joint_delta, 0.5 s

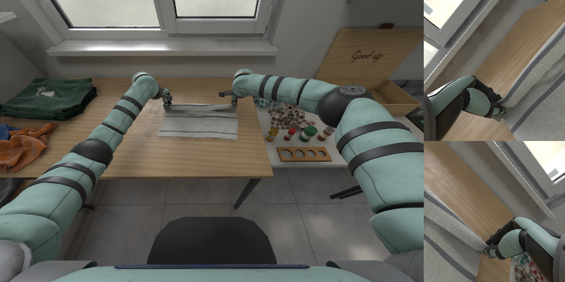R joints 88 33 -88 62 76 -63 84, 676 -108 918, 2 0 -100, 100 -8 2, 1, tips 12 29 106, 18 43 106, 3 43 106. L joints 57 29 -24 62 54 -78 40, 682 218 906, 2 0 -100, -100 8 -2, 0, tips 13 -29 106, 23 -41 105, 7 -42 106. Torso joints 265. Base. Head 0 49. Camera 125 0 1381, 58 0 -82, 0 -100 0

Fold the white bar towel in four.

R483450509389496549427499t503525490i498484493m501493496 L525482492425481562459499t502472489i493511495m497510495 B500500500 E499500
